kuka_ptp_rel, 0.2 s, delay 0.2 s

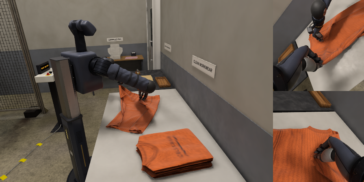R joints 56 34 -84 98 -146 64 -99, 533 -74 848, -12 20 -97, 99 -6 -14, 0, tips 15 39 126, 22 52 126, 3 53 127, -12 47 122, -28 49 110. L joints 79 50 -90 123 67 -60 26, 434 104 987, -9 11 -99, -62 78 14, 0, tips 14 -39 125, 22 -50 125, 5 -51 126, -13 -47 121, -28 -49 110. Torso joints 761. Base. Camera -505 -1146 1499, 63 69 -36, 72 -69 -5

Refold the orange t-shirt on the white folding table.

R: PTP_REL {A1 0.07, A2 -0.06, A3 0.02, A4 -0.15, A5 0.11, A6 -0.04, A7 -0.11}
R: GRIP(6.5)
R: SET_thumb({thumb_x -2.9, thumb_y -35.4, thumb_z 10.5})
R: SET_index({index_x 1.5, index_y 27.1, index_z 6.5})
R: SET_middle({middle_x -1.1, middle_y 20.1, middle_z 3.4})
R: SET_ring({ring_x -0.1, ring_y 12.4, ring_z -0.1})
R: SET_little({little_x -1.1, little_y 15.9, little_z 1.0})
